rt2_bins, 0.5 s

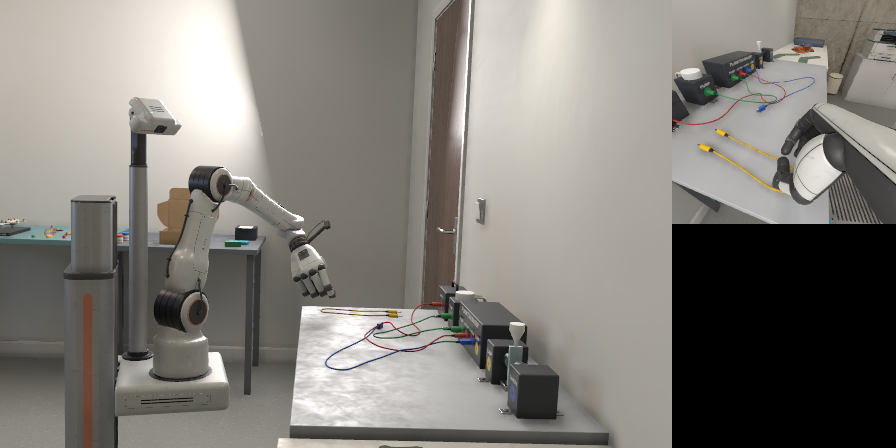R 533 178 48, 50 -12 -86, -22 -98 1, 0, tips 24 53 155, 26 80 157, 9 62 106, -14 57 93, -30 55 85. Base. Camera 13 -1872 507, 24 96 -11, 97 -24 3

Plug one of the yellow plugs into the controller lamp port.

0 188 105 135 147 122 109 238 128 125 128 128 131 128 128 128 128 128 128 128 128 128 128 128 128 128
